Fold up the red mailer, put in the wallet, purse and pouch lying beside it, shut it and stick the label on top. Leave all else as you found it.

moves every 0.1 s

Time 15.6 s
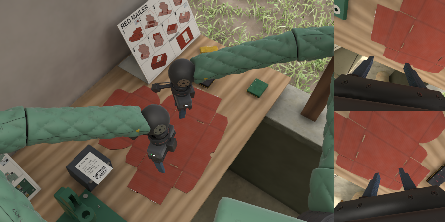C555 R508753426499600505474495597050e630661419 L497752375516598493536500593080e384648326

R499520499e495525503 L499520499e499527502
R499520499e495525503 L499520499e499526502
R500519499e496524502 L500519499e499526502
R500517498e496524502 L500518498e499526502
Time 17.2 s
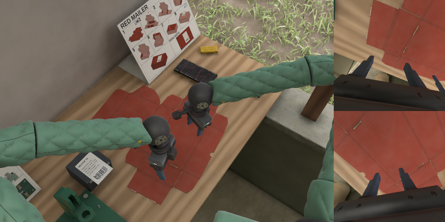C555 R525776420497600504438495578050e646684415 L497765375516598493536500593080e384663325

R540521484500472500500e536520487
R539521485500472500500e536522486
R537520485500474500500e534520485 L498501502
R524512490500484499500 L497508517500502500500
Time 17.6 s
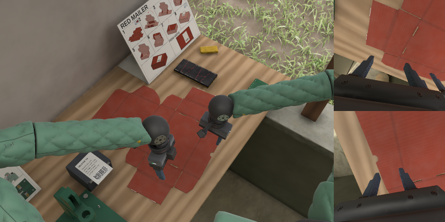C555 R541784414495600503413494550050e663692408 L497765376516598494537500593080e384664325

R509503496500493499500 L494516534500504500500
R499499499 L491521544500504500500
L491523546500504500500
R500498498500501500500 L492521544501504500500
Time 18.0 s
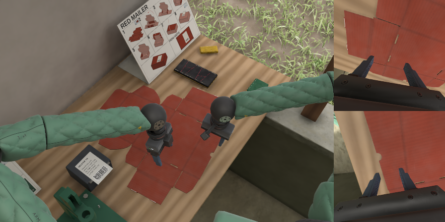C555 R542785414496600503412495547050e664693407 L494773392516598492542501591080e386673333

R501497498 L493520543501504500500e513523525
L493520544501504500500
L493519542501504500500
L495513526501503500500
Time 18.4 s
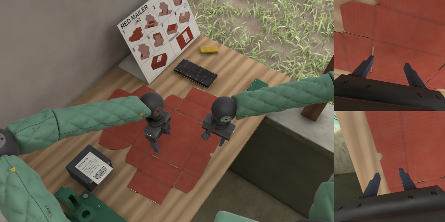C555 R542785414495600503412495548050e665693406 L492783412516598491548500588080e391681342

L497504509
R499498498
hold
hold
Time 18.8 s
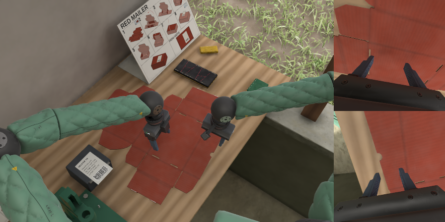C555 R542784413495600503412495548050e665693406 L491783413516598492548500588080e392682342

hold
L499500500
hold
R499498498 L499499500
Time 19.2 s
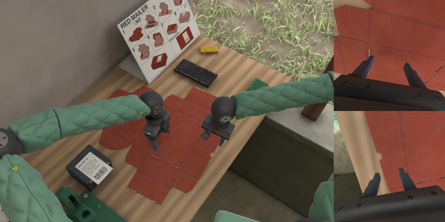C555 R542785414495600503412495548050e665693406 L491784413516598492548500588080e392682343

hold
hold
hold
R499503498 L500508496
R499508498 L500518494
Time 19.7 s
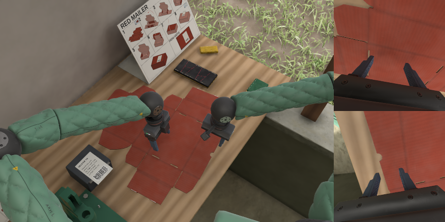C555 R542786413495600503412495548050e665693407 L491786413515598492548500588080e392683343

R499511497 L500520494
R498511498 L500514497
R499508498 L500510499
R499505498 L500513499
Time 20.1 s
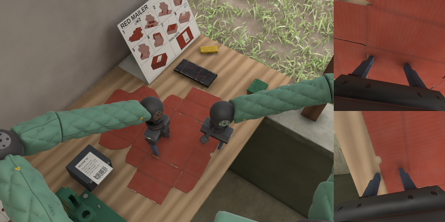C555 R541790413496600503412495548050e663695408 L491790412515598492548500588080e392686344

R499503499 L500514499
R498504501
R496503503
R493501504
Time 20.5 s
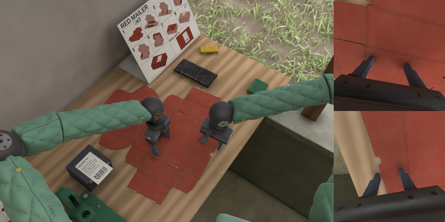C555 R541791413496600503412495548049e662695409 L491790412515599492548500588080e392686344

R493496504
R495489503
R495483503e497492500
R493480503e496490500
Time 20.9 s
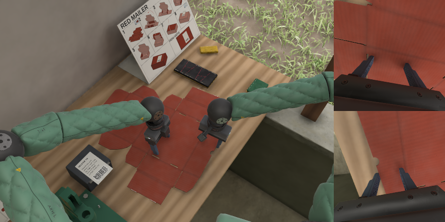C555 R539787414496600502412496548052e661694409 L491790412515599492548500588080e392686344

R491480504e494491501
R490482504e494493502
R494487502
hold
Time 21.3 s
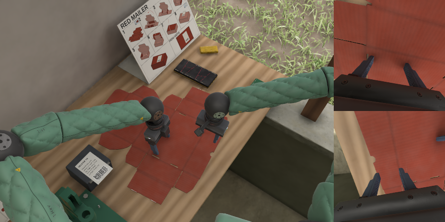C555 R536781415496600503412495548050e659690409 L491790412515598492548500588080e392686344

hold
hold
R504506497
R509514495
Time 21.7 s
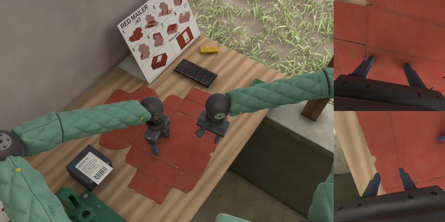C555 R537782415496600503412495548050e660691409 L491790412515599492548500588080e392686344

R512518494
R510517495500499500500
R506512496
R502507498
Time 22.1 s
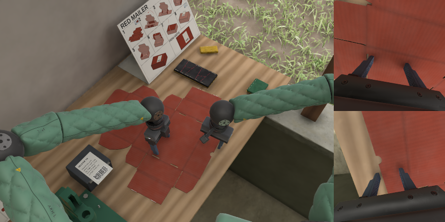C555 R541790413495600503412495547050e663695408 L491790412515599492548500588080e392686344

R499503499
R498503500
R494501502
R491500504e487498507
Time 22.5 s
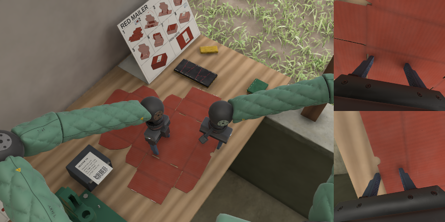C555 R540790414496600502412495547050e662696409 L491790412515599492548500588080e392686344

R491495504e490495505
R493489503e495495502
R493484503e496495501
R492483503e496495501
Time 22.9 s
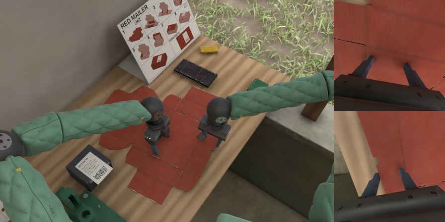C555 R539787414497600502412496547051e660693410 L491790412515599492547500588080e392686344

R490482504e495494501
R491484503e496494501
R495489501
hold
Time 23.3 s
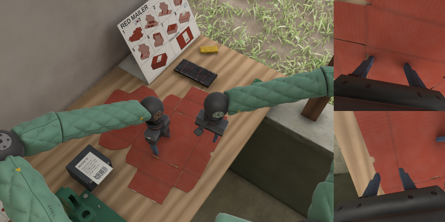C555 R536782416496600503412495547050e658690410 L491790412515598492547500588080e392686344

R500498499
hold
hold
hold
R504507497
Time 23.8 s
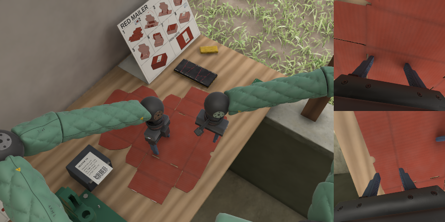C555 R536782416495600503412495547050e659690410 L491790412515599492547500588080e392686344

R509514495
R513518494500499500500
R511516494
R507512496
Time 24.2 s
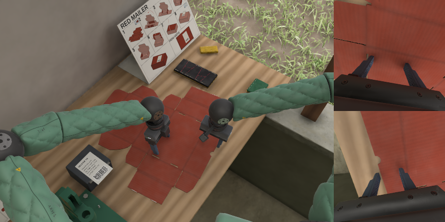C555 R541789414495600502412495546050e662694408 L491790412515599492547500588080e392686344

R502507499
R499503500
R497503500
R493502502
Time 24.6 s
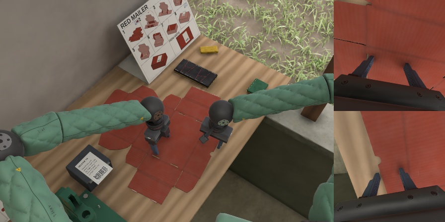C555 R541791414496600502412495546050e662695409 L491790412515599492547500588080e392686344

R488501504
R489496504e488496506
R491491503e493493503
R491486503
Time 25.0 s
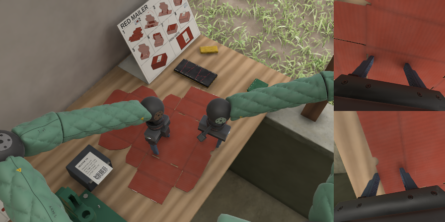C555 R539789415497600502411497546053e659694410 L491790412515599492547500588080e392686344

R490483503
R488482504
R491484503
R496489501
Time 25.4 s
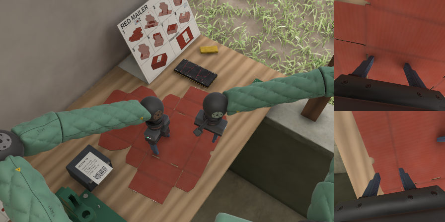C555 R535783417496600502412495546050e658691410 L491790412515598492547500588080e392686344

hold
hold
hold
R496503486
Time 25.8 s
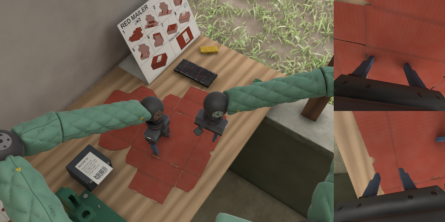C555 R535782417495600503412495546050e658691410 L491790412515599492547500588080e392686344

R494508472
R493511464500499500500e486501508
R493511464
R494510464
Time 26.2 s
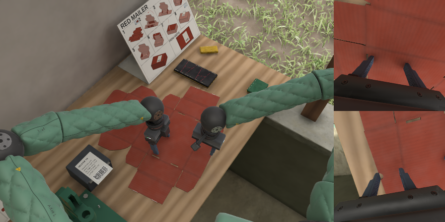C555 R532787403495600503411495546050e654691413 L491790412515599492547500588080e392686344

R494510467
R496507479
R498505492
R499503499
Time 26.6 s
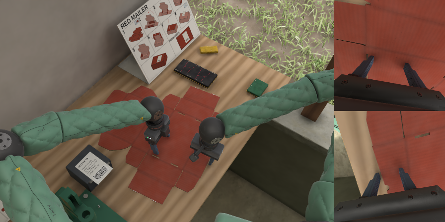C555 R531790396495600503411495546050e650693415 L491790412515599492547500588080e392686344

R498503500
R494501502
R490501504
R490501503e490498505
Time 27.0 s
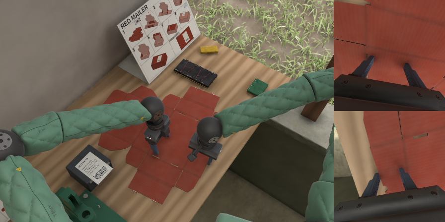C555 R530790396496600502411496546052e648693416 L491790412515599492547500588080e392686344

R493501502
hold
hold
R494499502
R494498502
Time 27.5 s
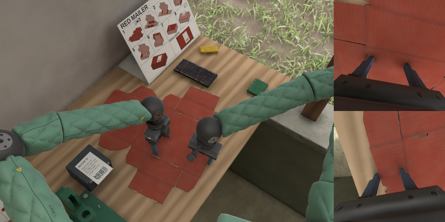C555 R530790396497600502411496546052e647692416 L491790412515599492547500588080e392686344

R494496502
R494495502501500502507
R493493502
R493491502
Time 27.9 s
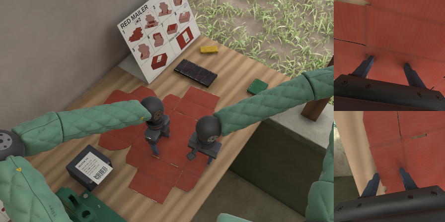C555 R529789396497600501411497545054e646691416 L491790412515599492547500588080e392686344

R492488503
R491486503
R490484504
R489484504
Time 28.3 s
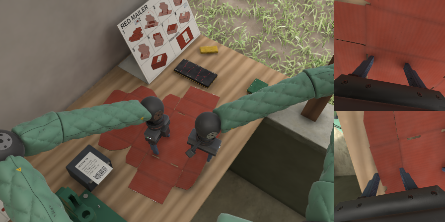C555 R528784397498600501411497545053e646689416 L491790412515599492547500588080e392686344

R490488504
hold
hold
hold
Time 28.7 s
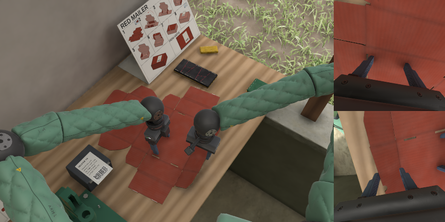C555 R528782397498600502411497545053e646688416 L491790412515599492547500588080e392686344

R492497503
R492496503
R500502499504500508500e516507494
R510511494506500513500
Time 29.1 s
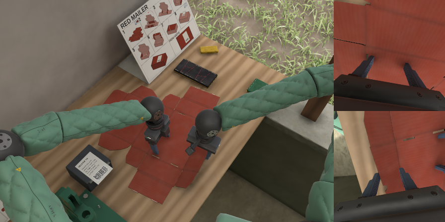C555 R528782397492600504411491545051e648688415 L491790412515599492547500588080e392686344

R512518493507500516500
R510519495506500513500
R504512497504500508500
R499506499
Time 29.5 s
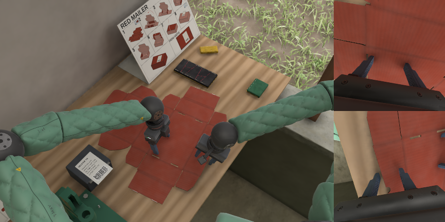C555 R531788396478597511414475544050e661697410 L491790412515599492547500588080e392686344

R495501500
R495499501
R495494501
R496488501e497493500
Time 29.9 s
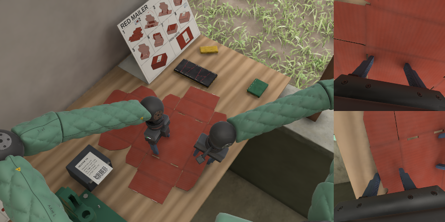C555 R529787396477597511414475544050e660697410 L491790412515599492547500588080e392686344

R494483502e496489501
R491481503e493489502
R487482505
R483485507
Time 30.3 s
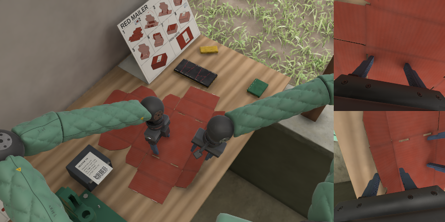C555 R527781398478597511414475544052e658692411 L491790412515599492547500588080e392686344

R480488509501500501500
R479491510501500502487
R479489510504500508500
R479487509507500515482
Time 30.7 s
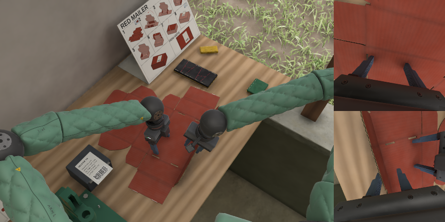C555 R519777402472595515416468543034e653690413 L491790412515599492547500588080e392686344

R480490509509500518500e513515497
R480494509510500519500e511517497
R480500508510500519500
R482504507509500518500
